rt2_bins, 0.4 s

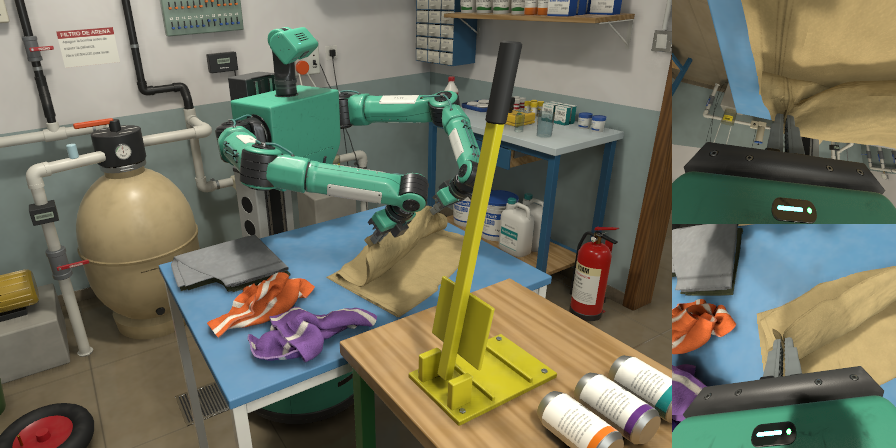R 612 -230 967, -61 11 -78, 17 98 0, 5. L 574 117 918, -68 12 -72, -17 -99 0, 4. Base. Camera 1413 -1237 1586, -63 67 -41, 74 67 -5

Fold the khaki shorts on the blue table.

0 152 125 89 128 133 128 255 140 127 108 127 130 128 255 128 128 128
